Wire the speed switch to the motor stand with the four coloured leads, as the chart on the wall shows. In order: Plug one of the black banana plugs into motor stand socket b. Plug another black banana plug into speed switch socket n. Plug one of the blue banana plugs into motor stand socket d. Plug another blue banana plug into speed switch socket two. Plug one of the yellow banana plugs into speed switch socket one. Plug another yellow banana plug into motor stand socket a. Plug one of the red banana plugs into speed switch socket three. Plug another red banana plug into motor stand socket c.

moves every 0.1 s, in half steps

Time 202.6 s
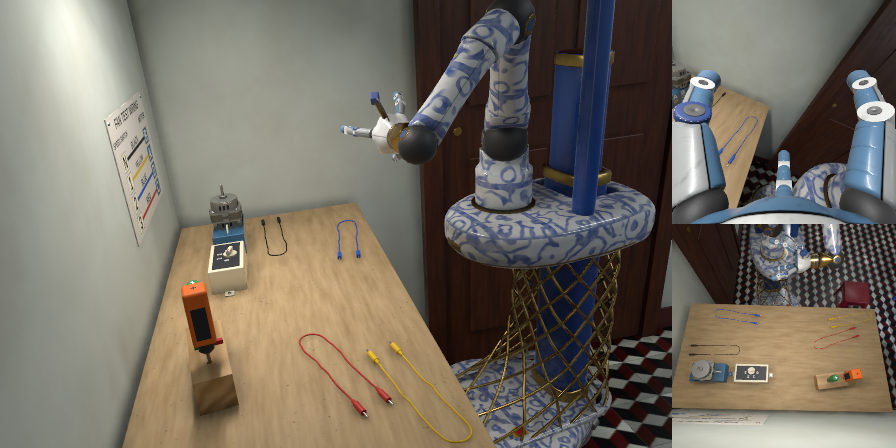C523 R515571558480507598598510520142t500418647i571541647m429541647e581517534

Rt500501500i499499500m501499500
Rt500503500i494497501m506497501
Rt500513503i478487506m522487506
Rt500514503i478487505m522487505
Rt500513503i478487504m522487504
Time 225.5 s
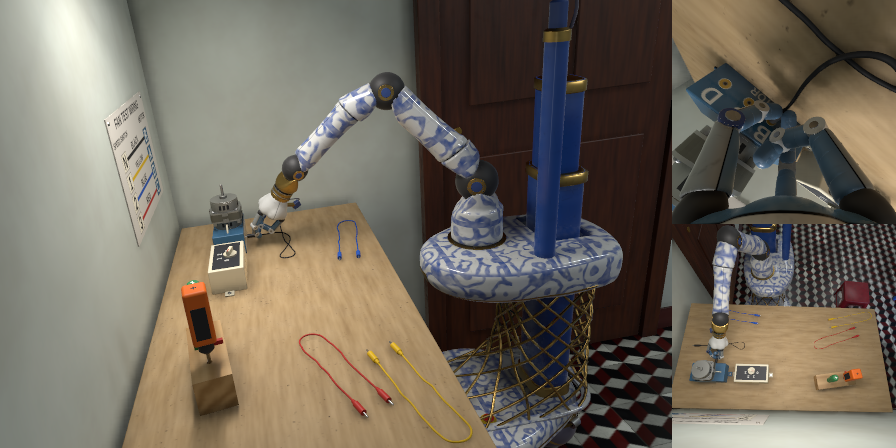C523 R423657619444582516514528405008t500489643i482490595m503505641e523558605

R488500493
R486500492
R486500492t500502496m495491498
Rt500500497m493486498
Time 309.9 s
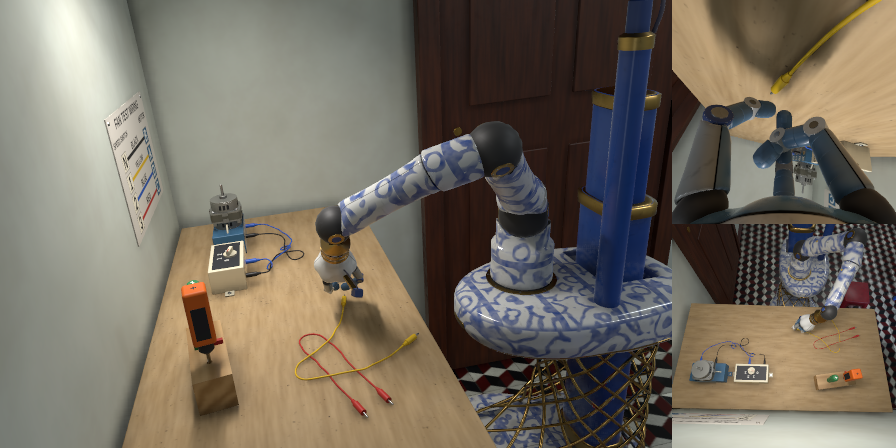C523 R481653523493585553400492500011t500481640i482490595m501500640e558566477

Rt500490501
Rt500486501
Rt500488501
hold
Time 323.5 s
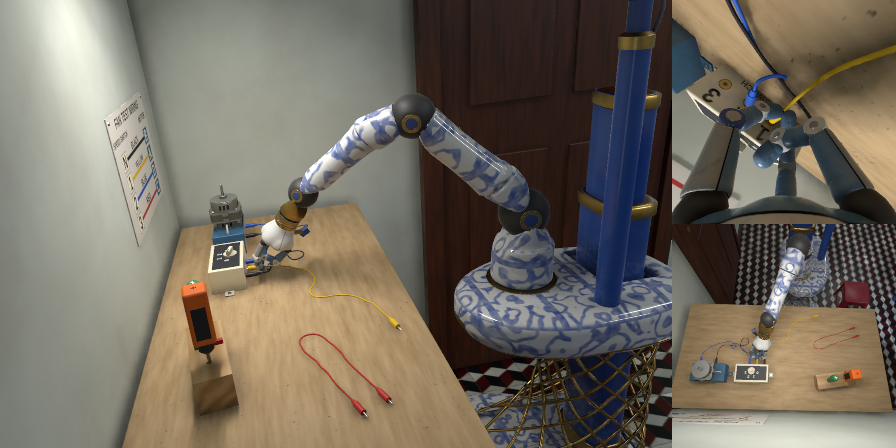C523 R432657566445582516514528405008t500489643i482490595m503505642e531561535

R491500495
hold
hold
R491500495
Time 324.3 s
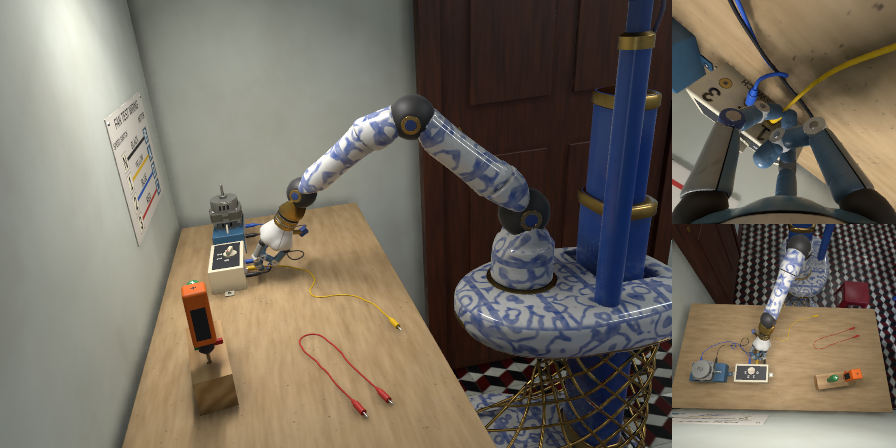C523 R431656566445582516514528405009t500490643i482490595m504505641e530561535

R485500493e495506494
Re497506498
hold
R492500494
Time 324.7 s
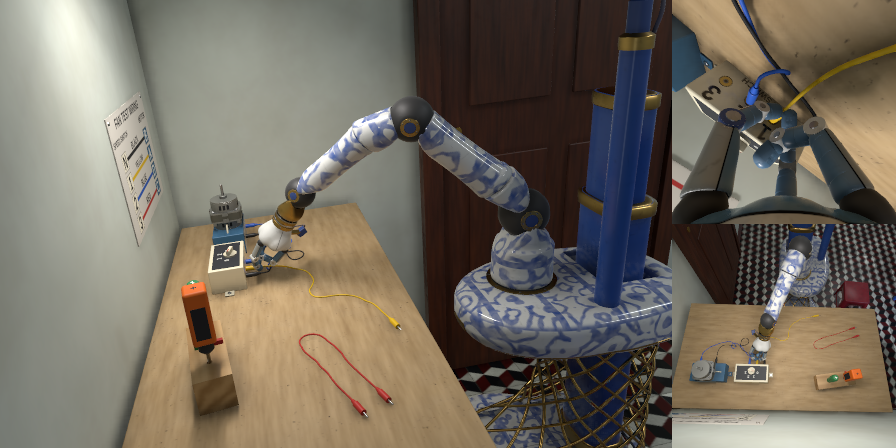C523 R430656566445582516514528405009t500489643i482490595m504505641e530562533

hold
hold
R496500495
R501500496
R505502494
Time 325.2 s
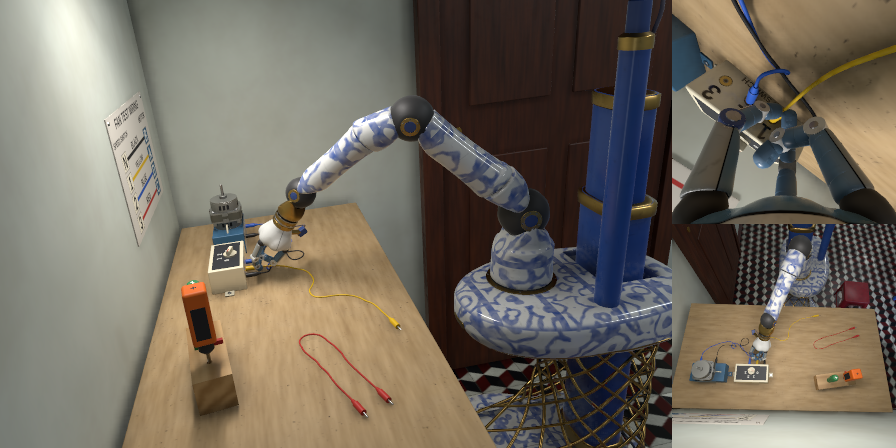C523 R430656565445582516514528405009t500489643i482490595m503505642e530562534

R508502493
hold
hold
hold
Rt500485499m497491495
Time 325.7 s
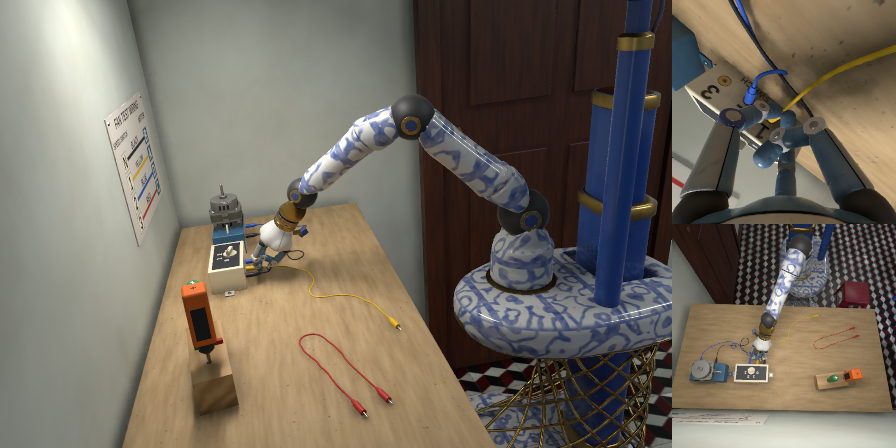C523 R431656565444582516514528405008t500489644i482490595m502505642e531561534

Rt500485500m494488496
Rt500486499m492487495
R502498501t500486498m495490496
Rt500485498m497493497
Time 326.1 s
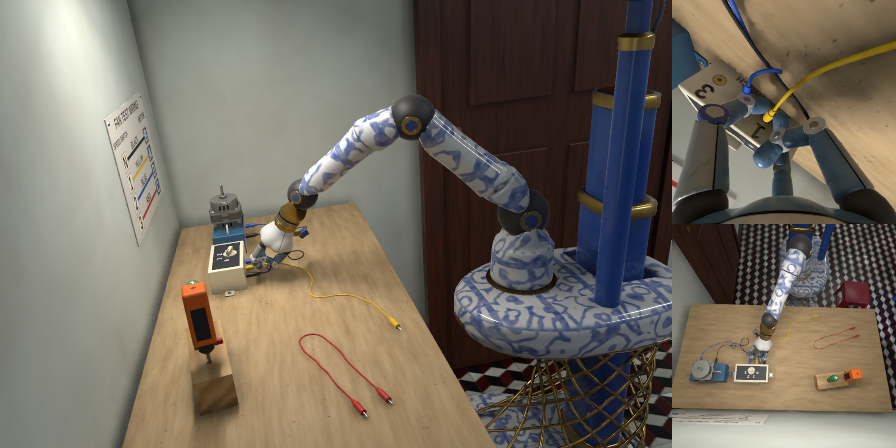C523 R431657564445582515515528405019t500472642i482490595m498497638e531561534

Rt500491500m501496500
Rt500497501m504499502
Rm509501500
Rt500501501m510503500
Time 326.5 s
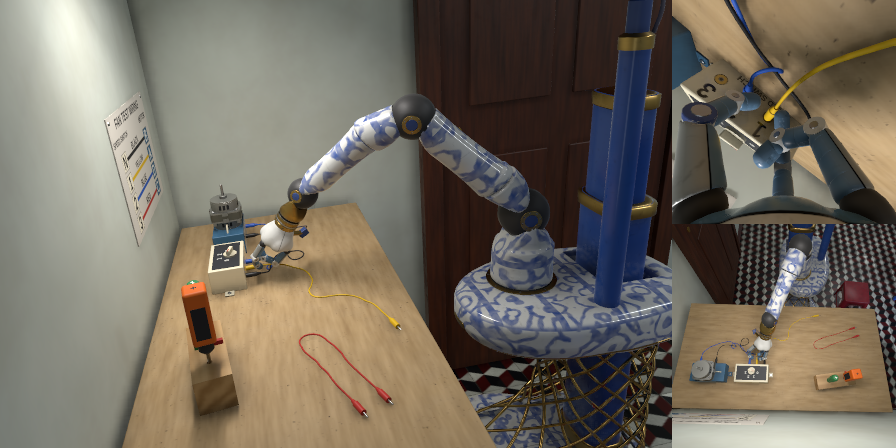C523 R431656564444582515515528405024t500463643i482490595m501498640e531561534

Rm508504500
Rm502504501
Rt500501500m496500500
R506496499t500502499m494498500
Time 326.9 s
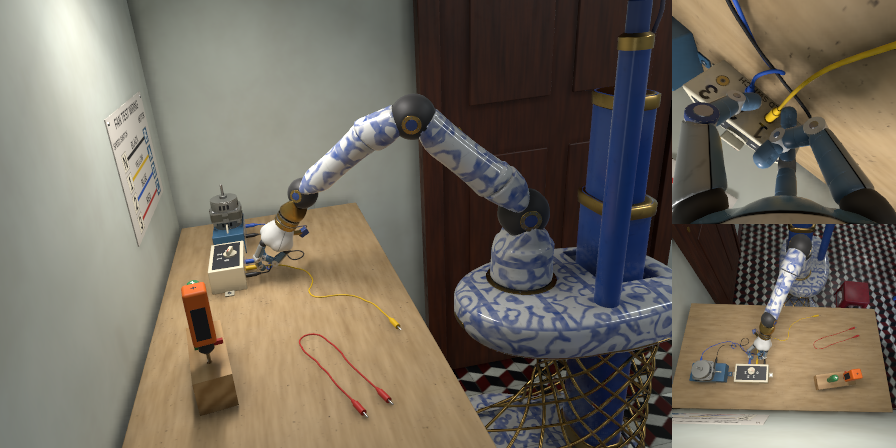C523 R431656565445582515515528405026t500463643i482490595m507502640e531561534

R528474494493508500500t500503499m494498500
R551450486486518499500
R564438476474534498500
R562446469465546496500
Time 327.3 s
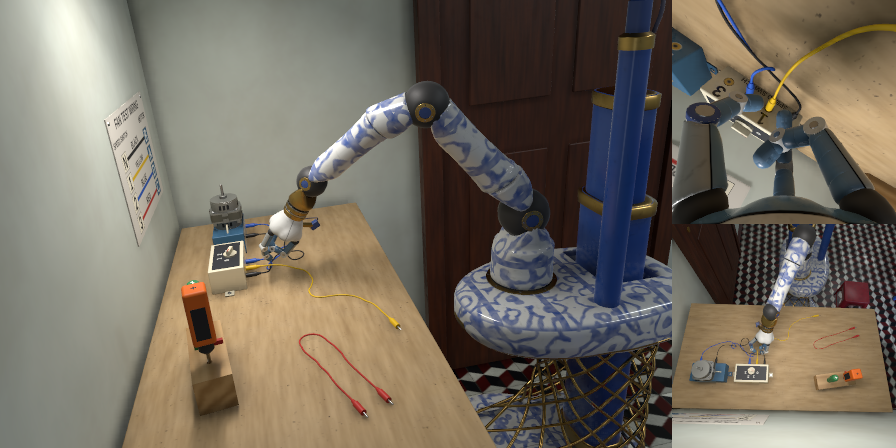C523 R440648562447583514502518402021t500466642i482490595m501500640e539553531

R554458463461554495500
R549470462461556495500
R546478463462558494500
R544482463464558495500e530486465
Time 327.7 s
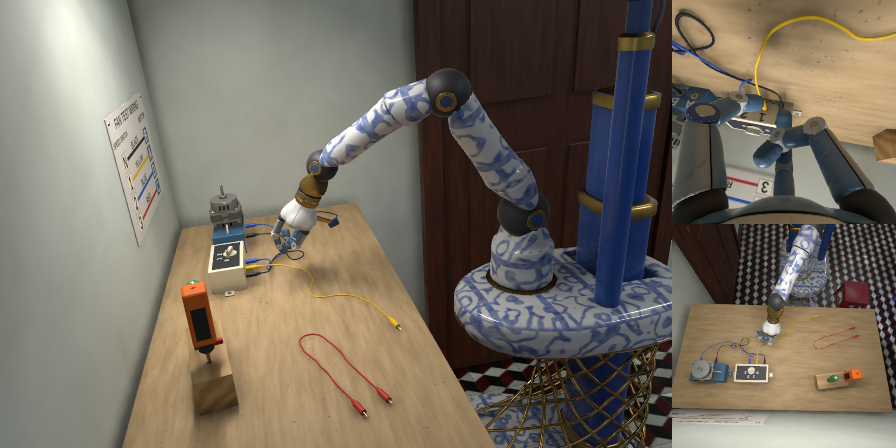C523 R451641554453588510464491407020t500466642i482490595m501500640e548548524

R542486462464560498500
R542490462466560499500
R544492463465560496500
R544494463465560496500
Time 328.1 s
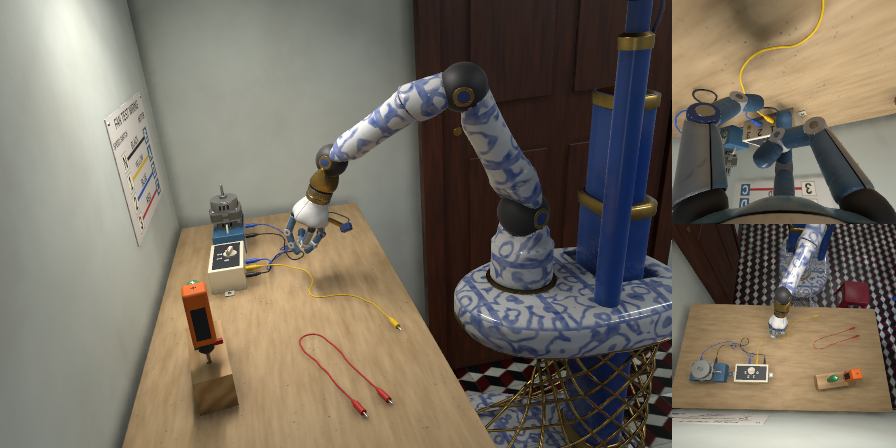C523 R460639546458590507429472436020t500466642i482490595m501500640e555545519

R542496464468560496500
R542496464469560494500
R544498463470560492500
R542500464472560491500e524496478
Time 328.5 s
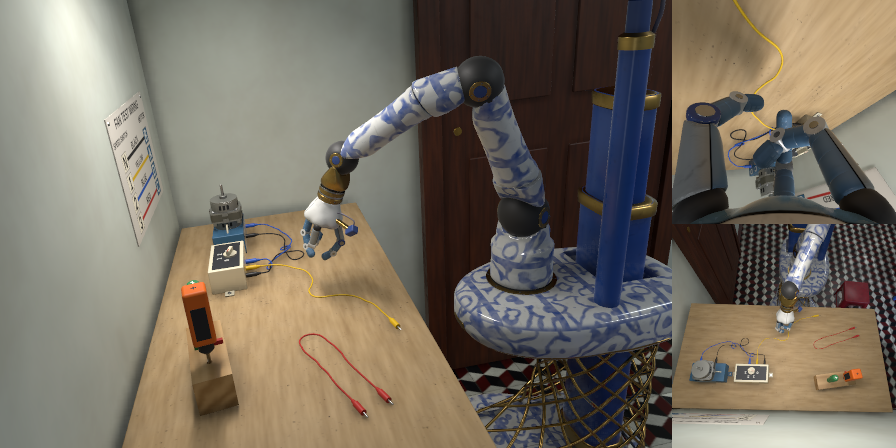C523 R469639538463593503409464480020t500466642i482490595m501500640e562543516

R542500464473560489500e521498476
R541500463473562486500
R541498466475562483500
R541500466479560481500
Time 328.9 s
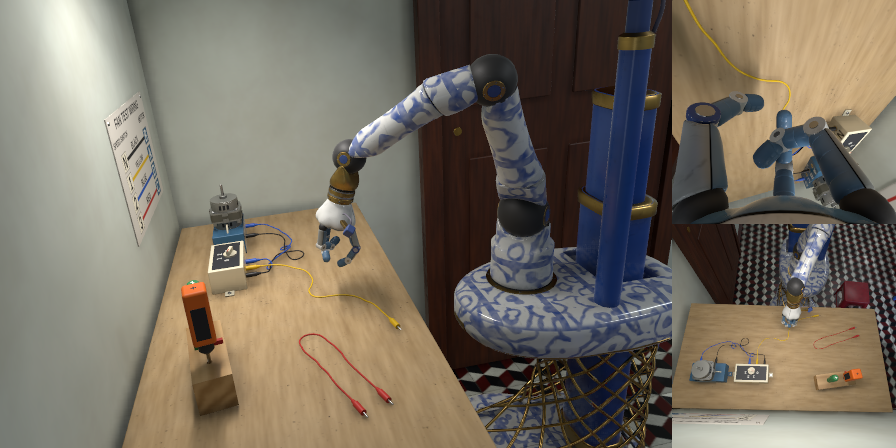C523 R479638531472596500408473528020t500466642i482490595m501500640e566542511

R540500465480560480500
R540502465481562478500
R538502466484562475500e498514460
R537502468488556476500
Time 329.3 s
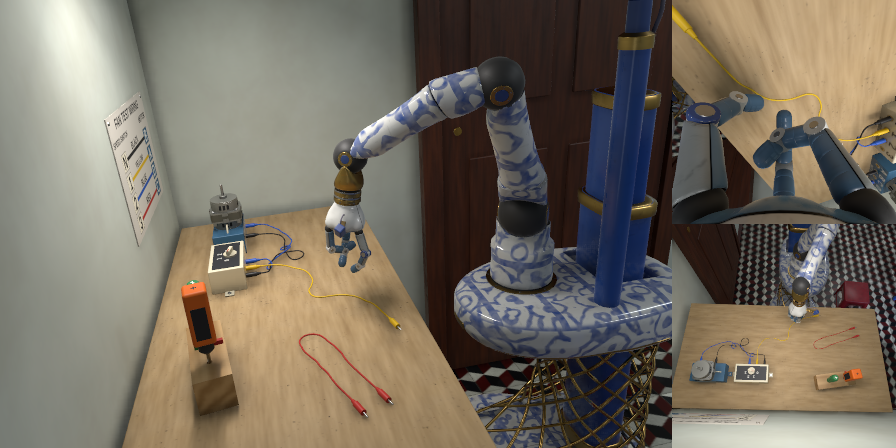C523 R487639523486599496427492568020t500466642i482490595m501500640e568544505

R521502479492536484500
R508500493
R502500501500502497500
hold
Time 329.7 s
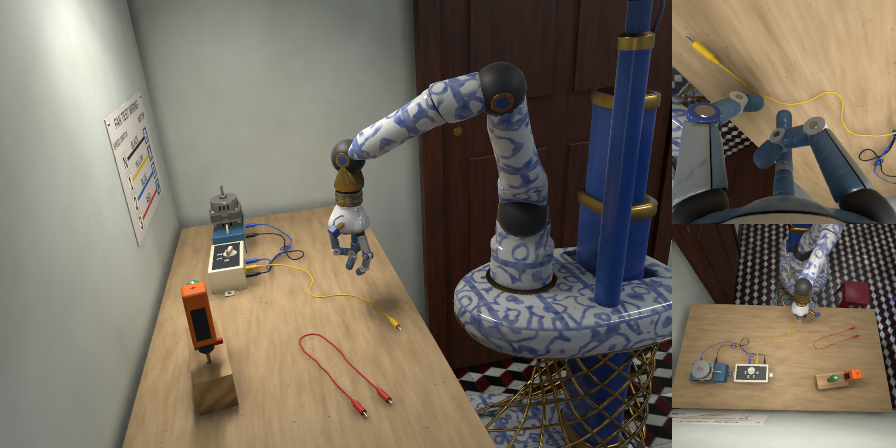C523 R491639521492600495439500579020t500466642i482490595m501500640e567545502

hold
R509502492495518504500
R519504485490538507500
R527506478487552510500
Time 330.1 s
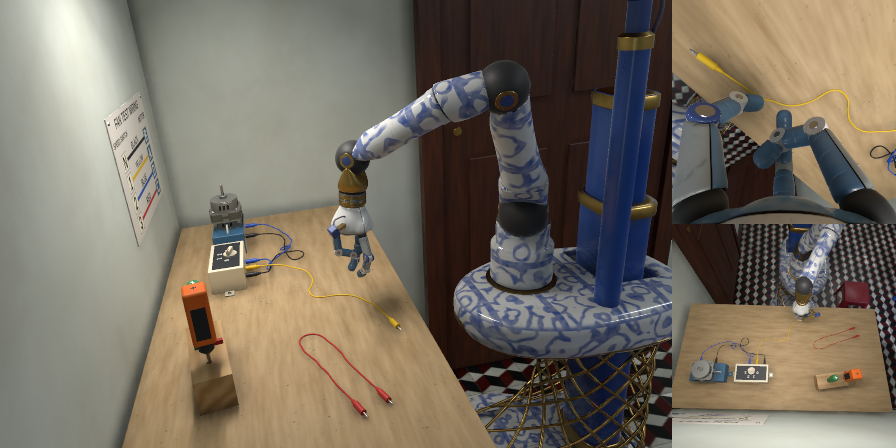C523 R492640519490599493449501586020t500466642i482490595m501500640e570544503

R528506476484560511500e554488499
R531504473483562509500e553494490
R531502473481562505500
R531502473480562500500
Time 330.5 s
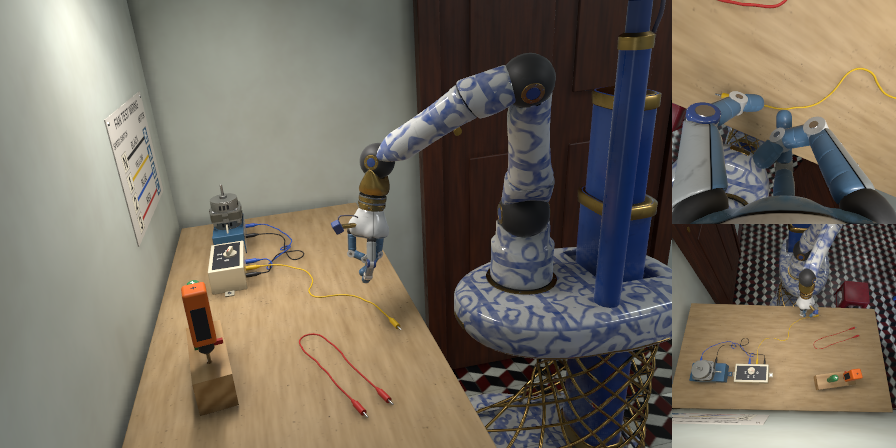C523 R498640513479597488491511599020t500466642i482490595m501500640e581542501

R528504474479560494500
R529504472478558486500
R528502474476558479500
R525502477475556471500
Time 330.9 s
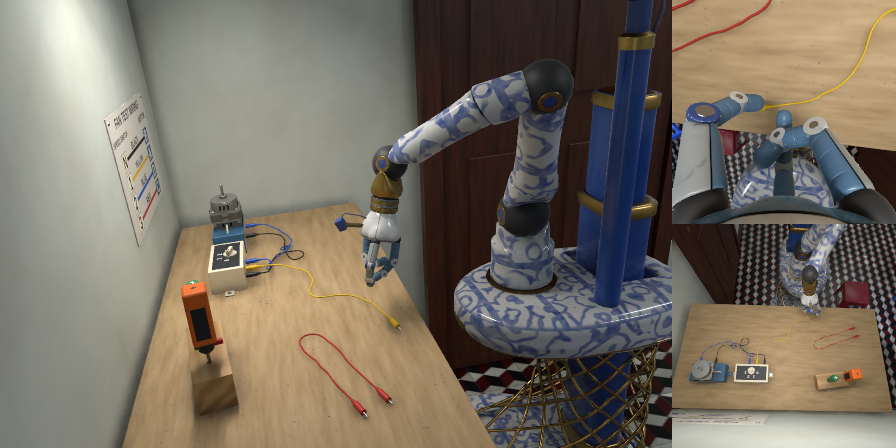C523 R504641508481596482535524591020t500466642i482490595m501500640e585545494

R524502478477552465500
R521506479479550459500
R521508479480548454500
R520514480481544450500
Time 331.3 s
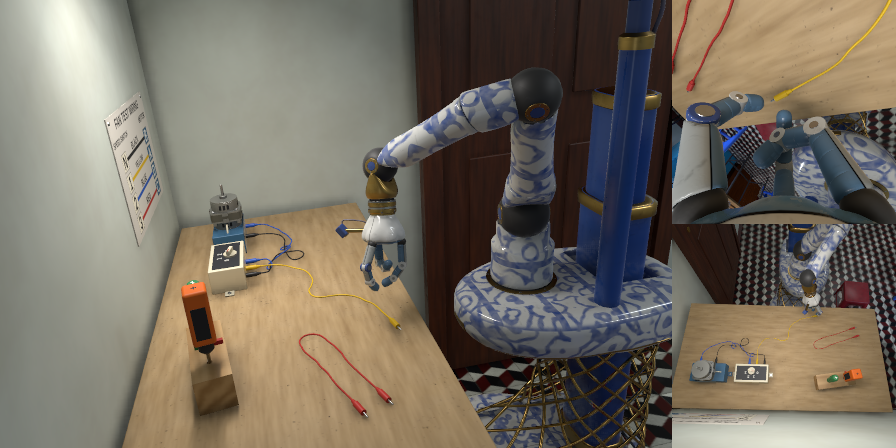C523 R510642502499596471571521567020t500466642i482490595m501500640e578548491

R519518482482540448500
R518526483484534452500
R515534487487530457500
R509540492493520470500
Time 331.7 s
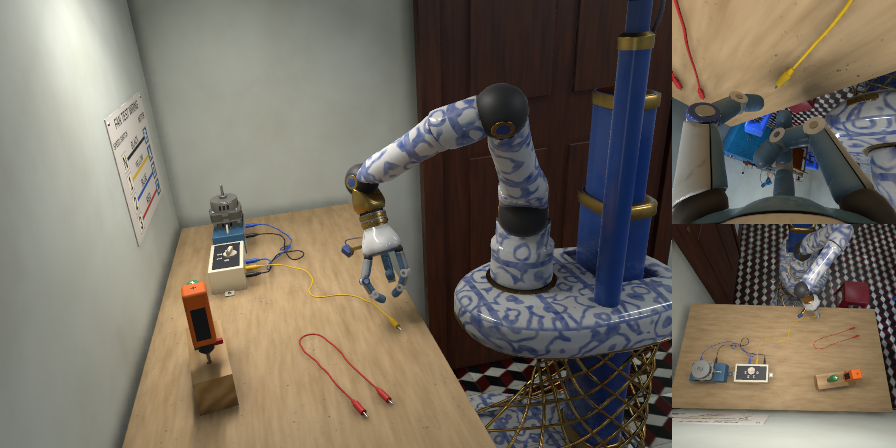C523 R514647498521588458590499544020t500466642i482490595m501500640e563553489

R505542496495512481500
R504528498497504490500
hold
hold
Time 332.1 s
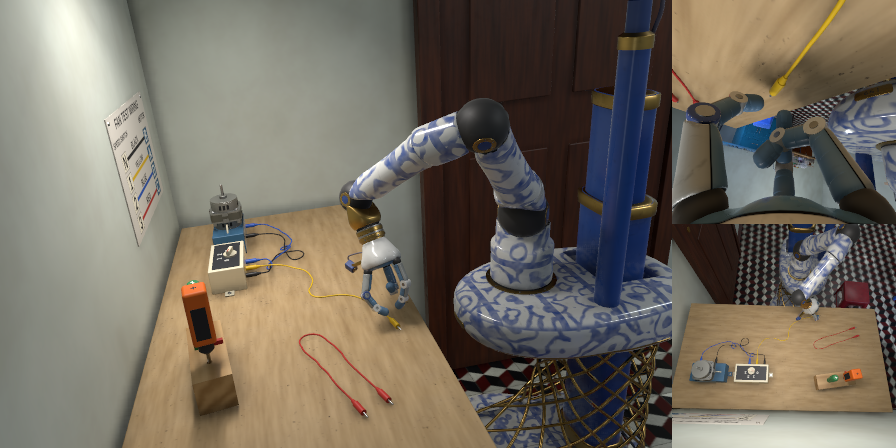C523 R515653498528585455592491539020t500466642i482490595m501500640e556558488

hold
R499516502499502502500
R499532502500504503500
R499538502500504503500e483520487
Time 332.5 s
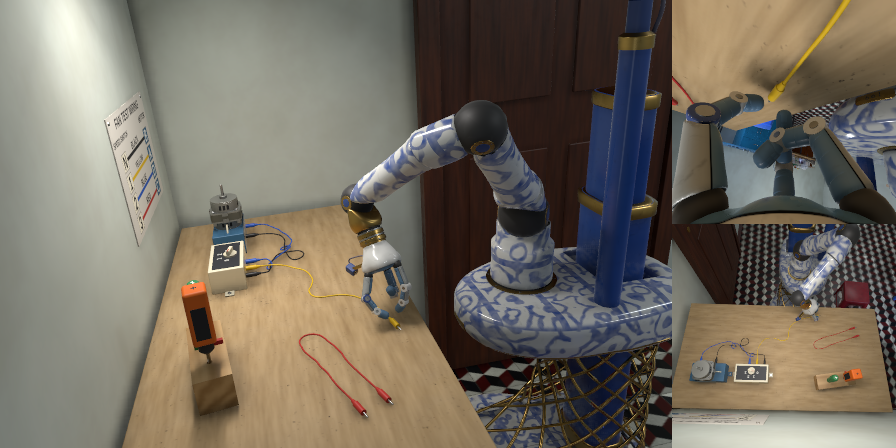C523 R515656498526585454592492538020t500466642i482490595m501500640e554559487

R502532501
R500524500
R499516502
Rt500502498
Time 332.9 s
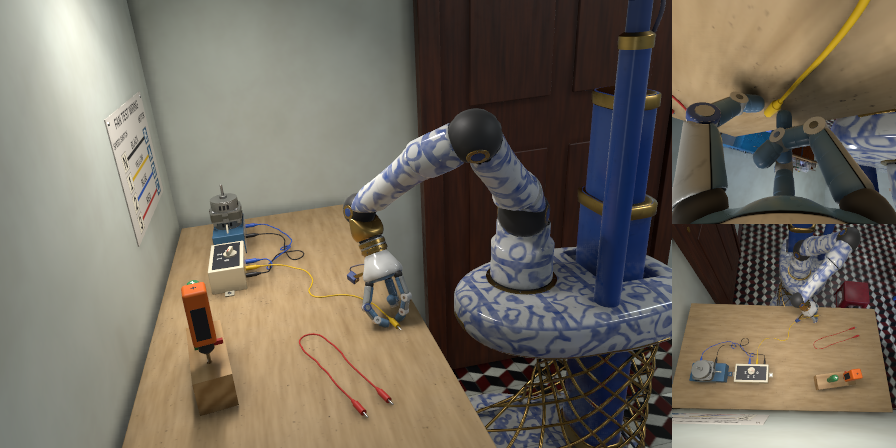C523 R514661498525585454592494538020t500467641i482490595m501500640e552561485

R500508503t500502497
hold
Rt500501499
hold
R501498498
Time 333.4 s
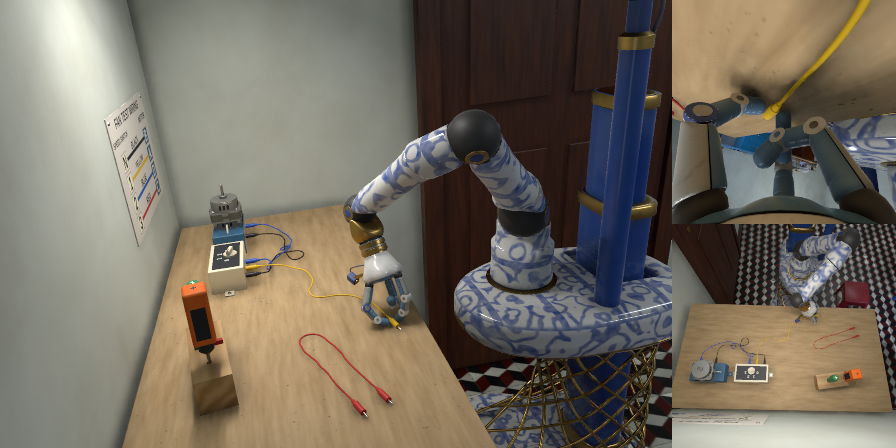C523 R514662498525585454592494538018t500470638i482490595m500499640e551562485

R503496500m502501499
R502496501
Rm501500500
Rm499499500
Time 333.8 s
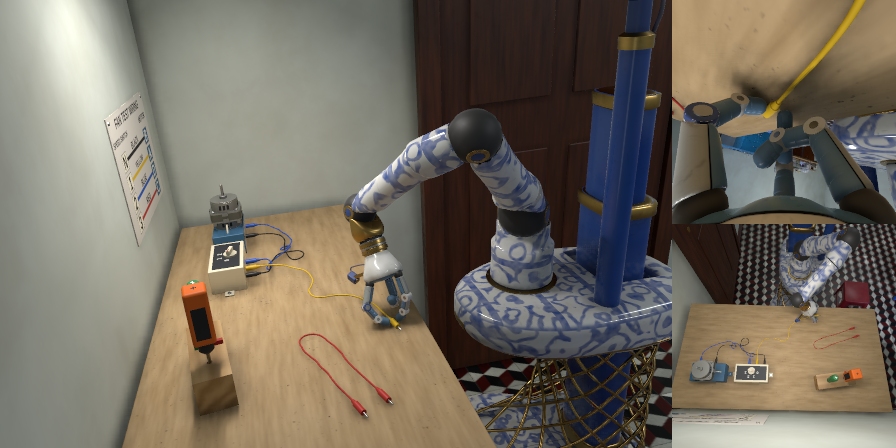C523 R515661498525585454592493538018t500470638i482490595m501500640e552561486

hold
Rt500511499
Rt500514500
Rt500511501
Rt500510500
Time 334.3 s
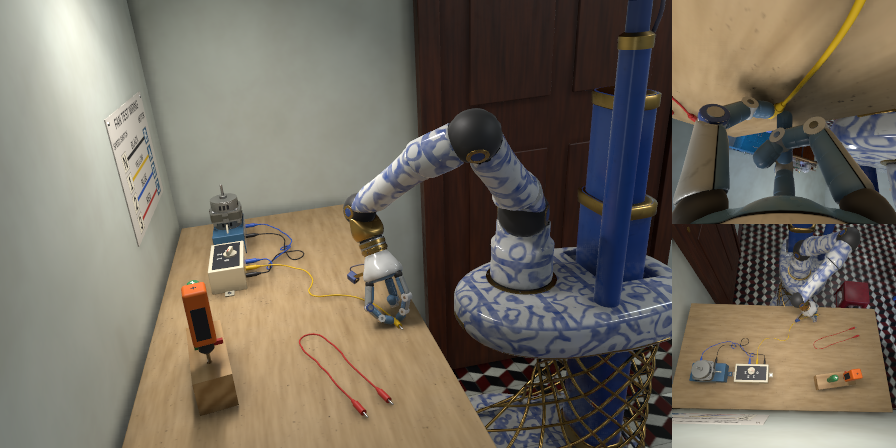C523 R515661498525585454592493537011t500480639i482490595m500501640e552561486

Rt500513496
Rt500515492m501495499
Rm501490498
Rt500508494m501484496
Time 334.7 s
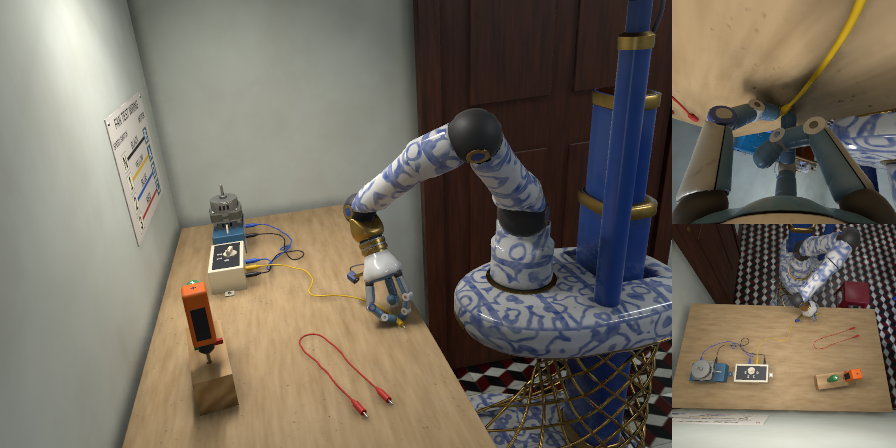C523 R515661498525585454592493538011t500486638i482490595m501506641e552561486

Rt500504495m502481494
hold
hold
R498484499
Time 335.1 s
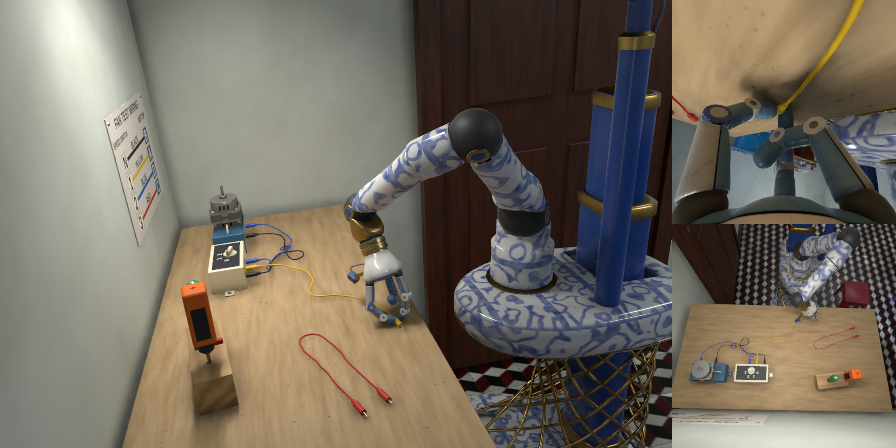C523 R515661498525585454592493538011t500482638i482490595m501502642e552561486

R497466500
R499450504
R499448504
R499466504
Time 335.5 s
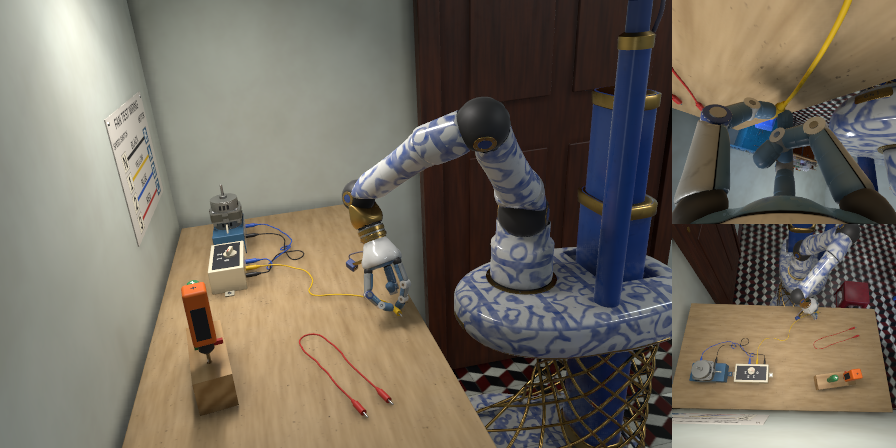C523 R514652499525585454593493537011t500481638i482490595m501501642e557556488

hold
R500498500
hold
R499494502
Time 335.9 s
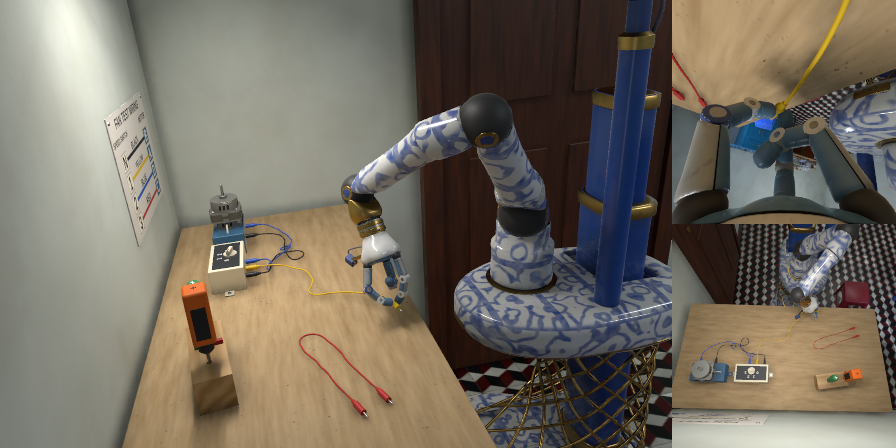C523 R514650499525585454592493537011t500481638i482490595m501501642e557556489

R496468505499496504500e518488506
R493440512500488513500e537474518
R484426528502474527500e550462531
R475430539505462539500
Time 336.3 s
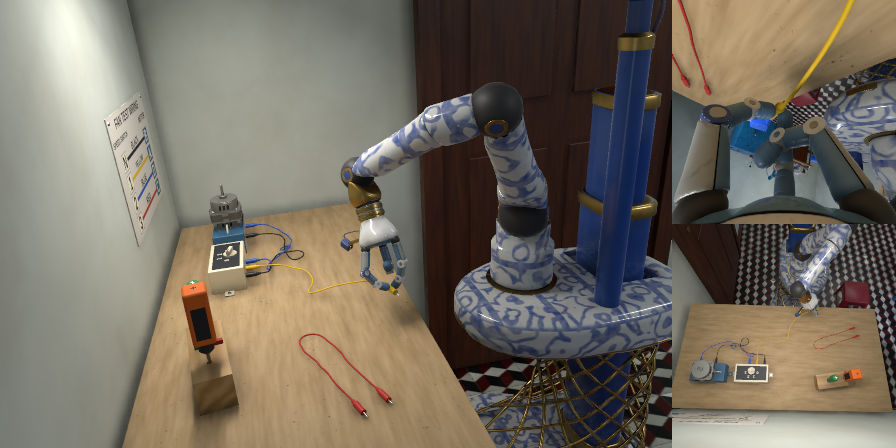C523 R512640502520588457589502546011t500481638i482490595m501501642e564551493

R470444545507454543500
R470458545508450542500
R469468547510450540500
R469474547512450540500
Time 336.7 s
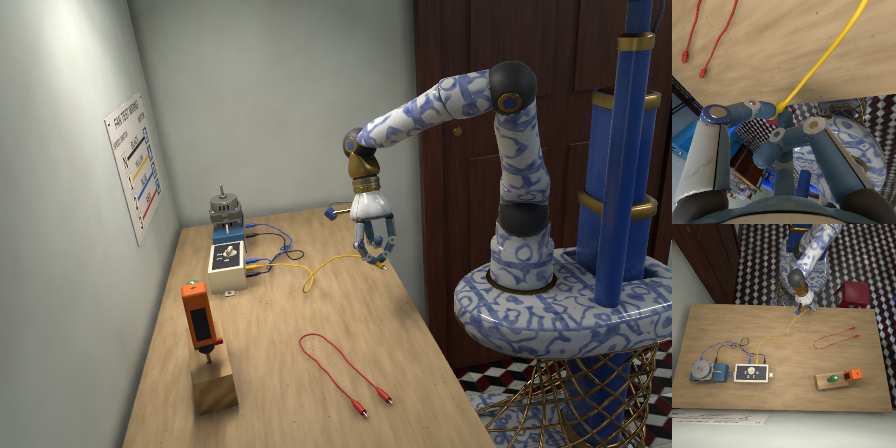C523 R506631512506594466564523574011t500481638i482490595m501501642e572544502

R469480547515448537500
R467482546516446535500
R468486548518446532500
R468488548520446530500
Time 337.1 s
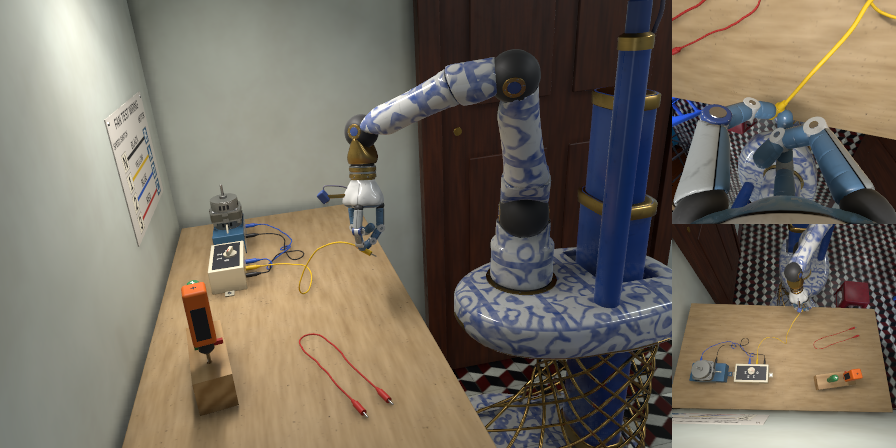C523 R499627522493597476524525594011t500481638i482490595m501501642e576541510

R468490548521446529500
R468492548522446527500
R468494548523446525500
R468496548523446523500
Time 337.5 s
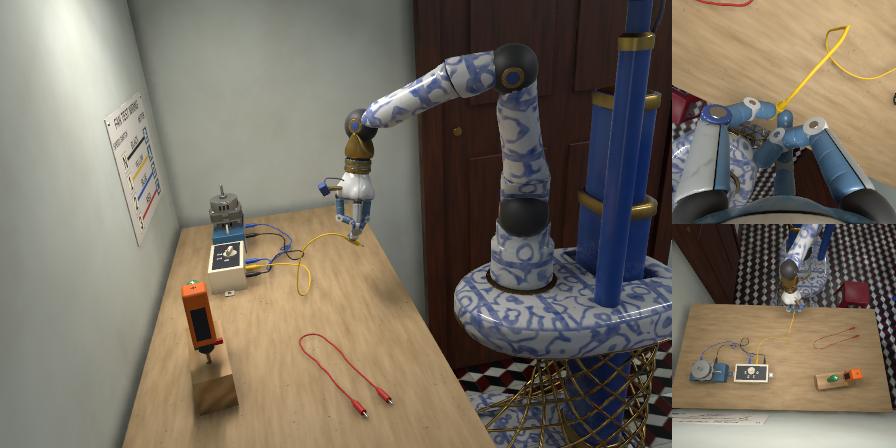C523 R492626532481597486482511598011t500481638i482490595m501501642e577539518

R467496550524446521500
R465496552527444518500
R465498549528444516500
R465500549527444514500
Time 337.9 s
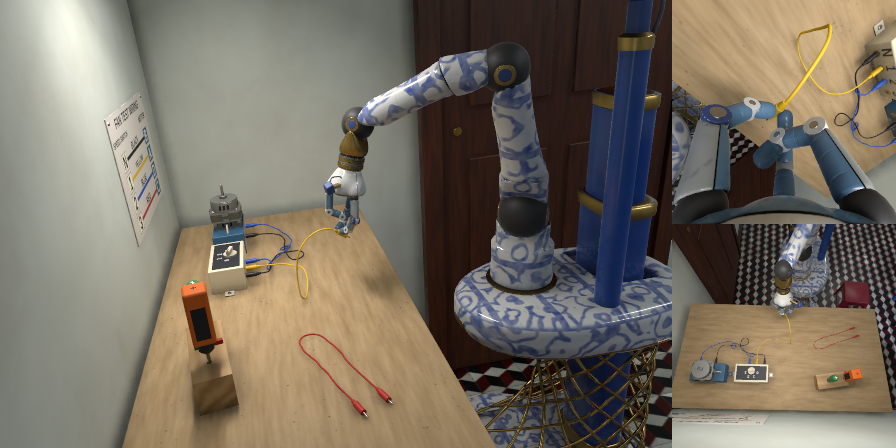C523 R485625543473596494445490583011t500481638i482490595m501501642e575538521

R467500550527444514500
R467500550529444512500
R467500550528444509500
R465500552530444508500
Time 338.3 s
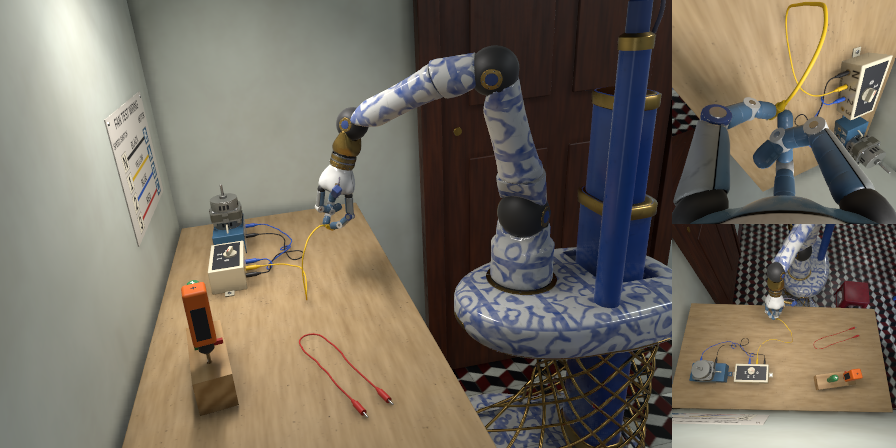C523 R478625554466594500418471550011t500481638i482490595m501501642e569540522

R465500552530444508500
R465500552529442505500
R467502553530444503500
R467502550529444502500
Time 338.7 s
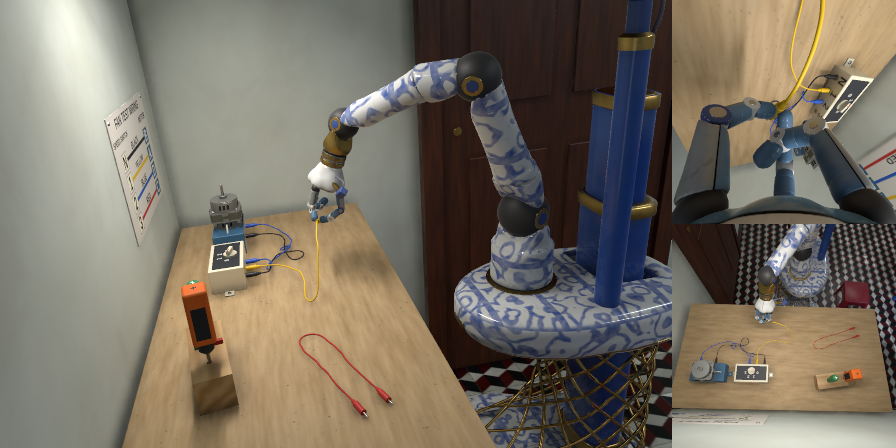C523 R470625565462593505408462506011t500481638i482490595m501501642e561542524

R465504552529444502500
R464506553529444502500e461514515
R465508552530444500500
R465510552531444499500
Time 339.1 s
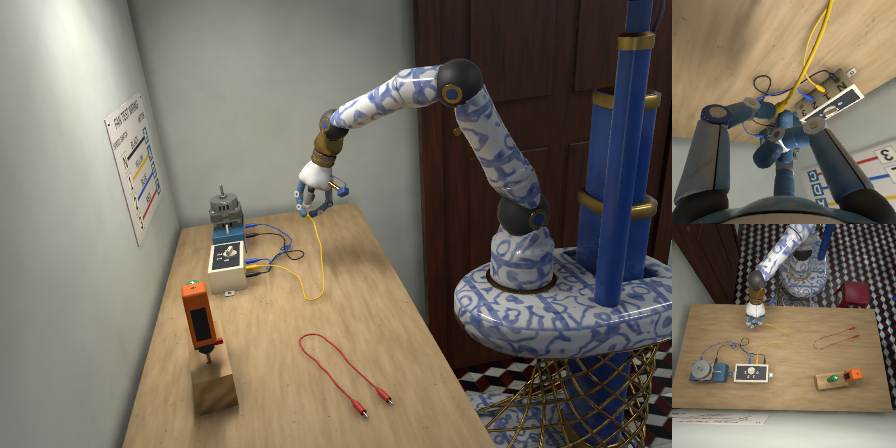C523 R463626576460591508414466461011t500481638i482490595m501501642e553545527

R467514553530444498500
R467516553528444499500
R465520552528444499500
R465526552531446499500
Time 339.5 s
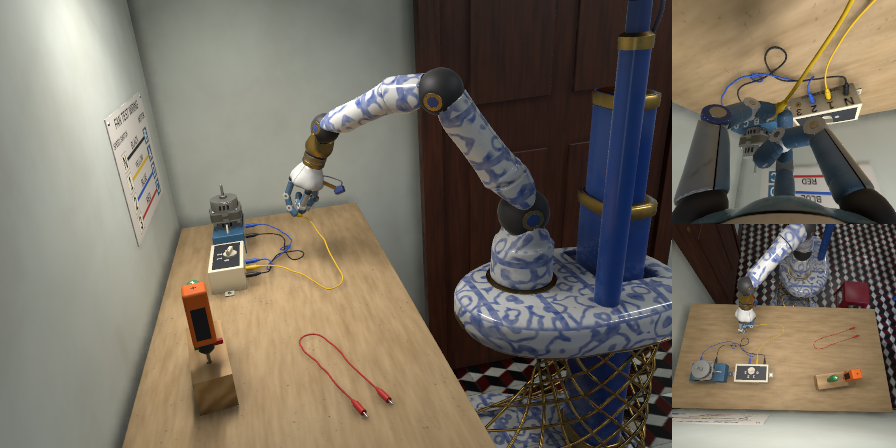C523 R456630587458590510438479425011t500481638i482490595m501501642e545550534

R467534550531446499500
R467540550531446499500
R465548552531446499500
R461556551533446500500
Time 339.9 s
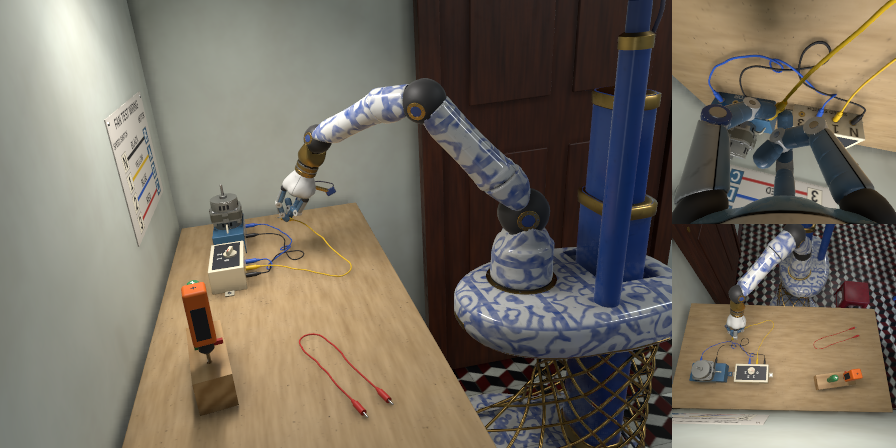C523 R448638598455589512472499404011t500481638i482490595m501501642e537556543

R454564550533446500500e459548544
R449570547533448500500e456556544
R443568535528458499500e458560541
R443558525522470501500e462558534
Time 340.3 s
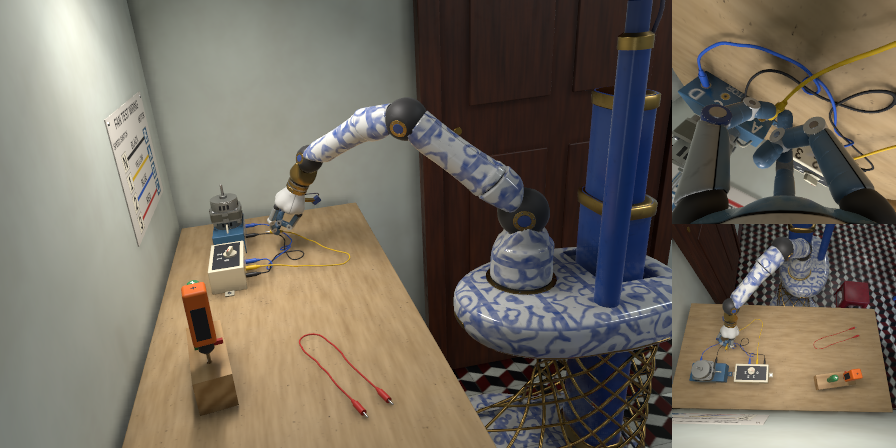C523 R438652607452586515508521403011t500481638i482490595m501501642e528567553

R447542510513482503500
R457526500508492503500
R475512496503498502500
hold
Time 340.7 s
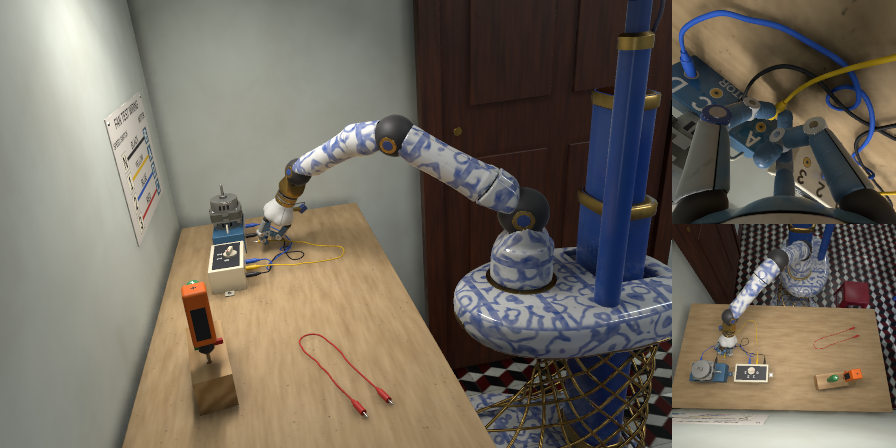C523 R429659609450585516516527405011t500481638i482490595m501501642e523576555

R498498499500500500500
hold
hold
R491494498502500497500
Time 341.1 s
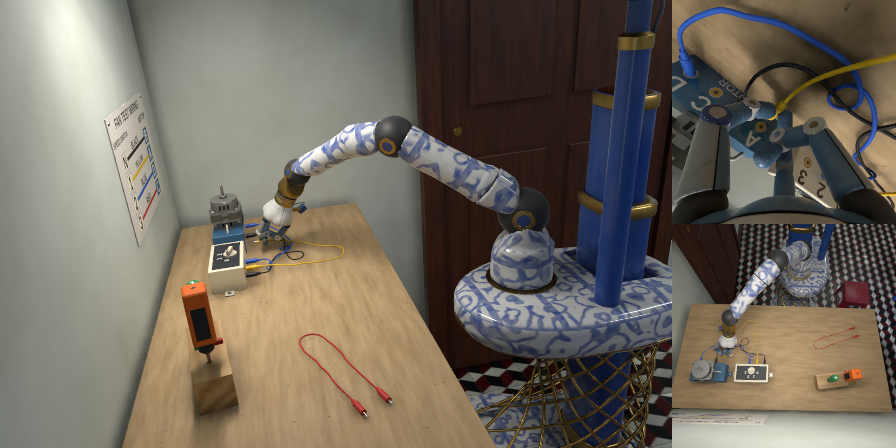C523 R429659609450585516516527405011t500481638i482490595m501501642e523576555

R484488495502502494500
R478490493502504494500
R479494494
R482496497501500498500
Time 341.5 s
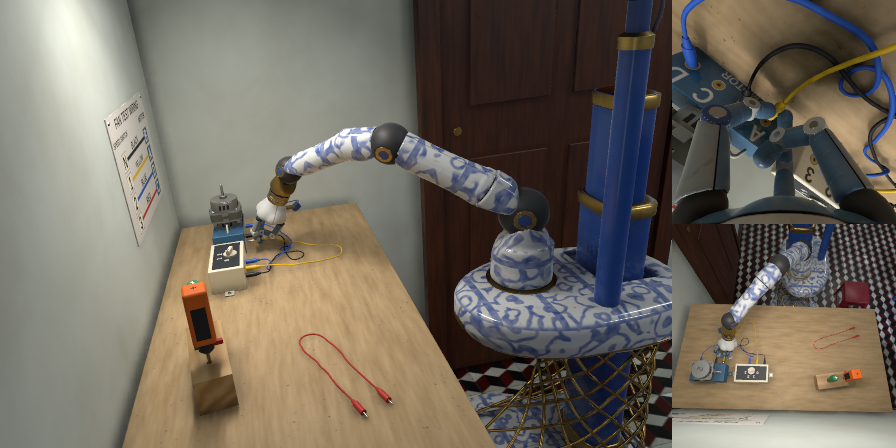C523 R425657608453587518516528405011t500481638i482490595m501501642e520580553

R487498497
R487498500500498507500
R486500499498496516500
R484498498499496514500
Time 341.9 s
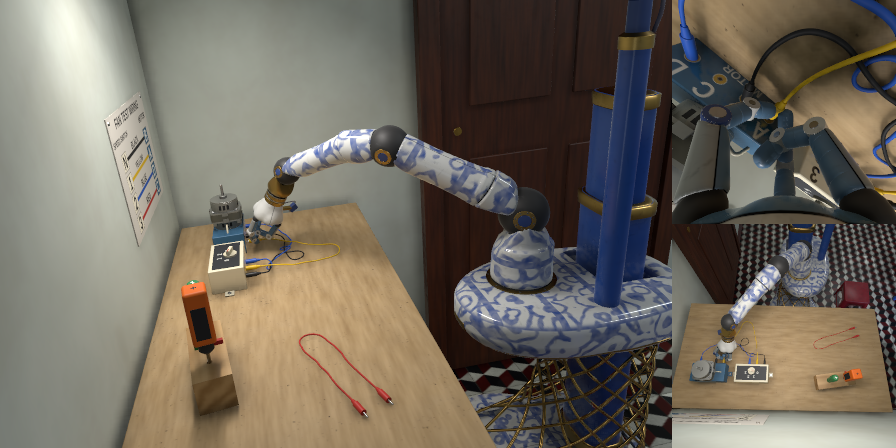C523 R422657608449585517516528405012t500481638i482490595m503501641e520581555

R482498497498498509500
R485500496
hold
hold
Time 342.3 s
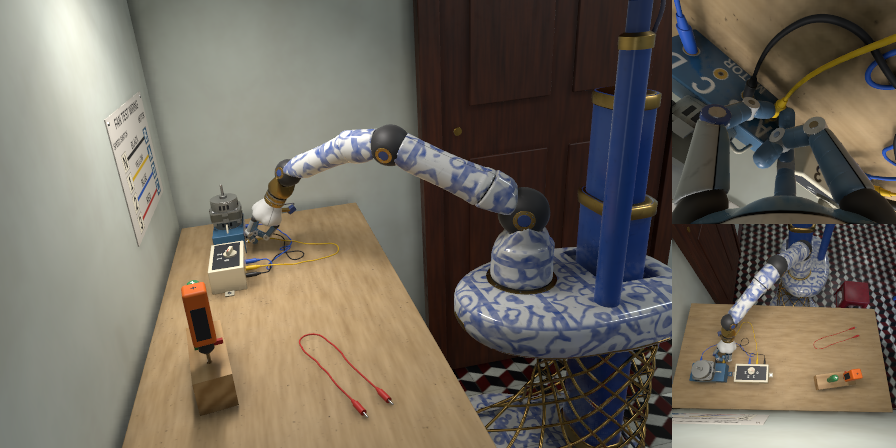C523 R420657607446583516515528405015t500481639i482490595m506500638e520581556

hold
Rt500492501m498501502
Rt500480502m493501503
Rt500484500m489501504
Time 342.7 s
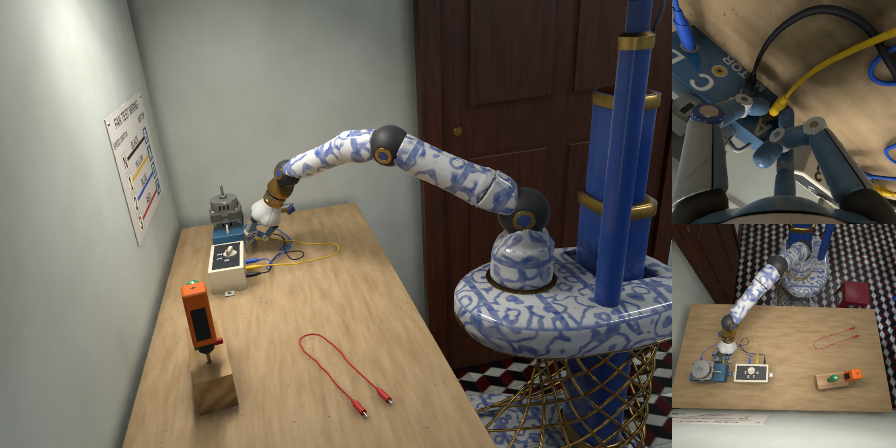C523 R420657607446583516515528405021t500468640i482490595m503501640e520581556

Rt500490501m487500504
Rt500502501
Rt500505502m497498500
R498498499t500505501m503498498
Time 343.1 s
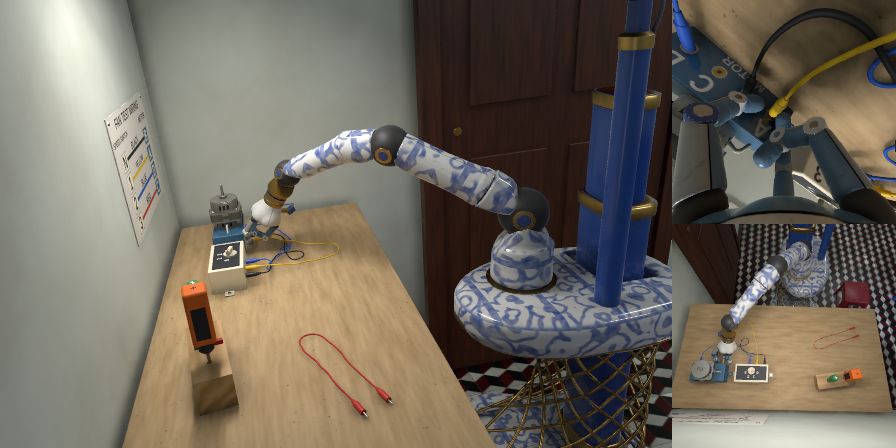C523 R420657607446583515516528405022t500467641i482490595m496501642e520581556

Rt500503501m508497496
Rm512496495
Rm514496494
Rm512496494
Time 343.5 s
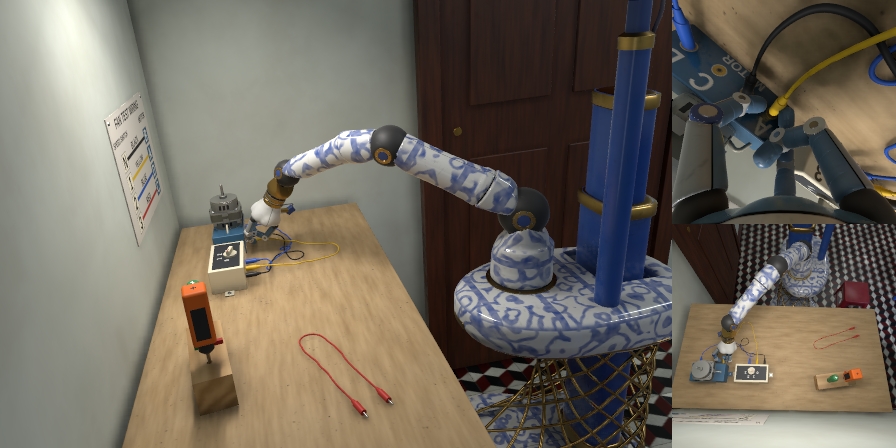C523 R420657607446583515516528405023t500469642i482490595m508499638e520581556

Rm506497497
Rm497498500
R502500501m487499504
R512500501500500503500m484497503
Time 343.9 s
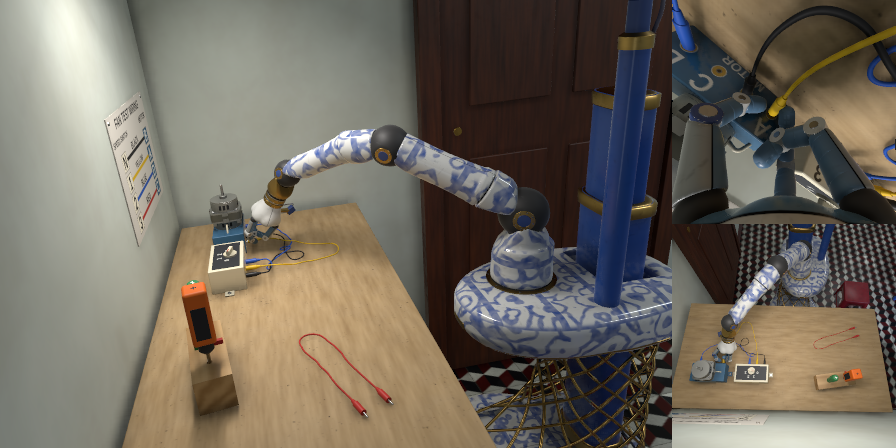C523 R420657607446583515515528405021t500469642i482490595m505499638e520581556

R523502503m483497503
R526504505499500504500m484499504
R522506507m492502503
Rm504504502
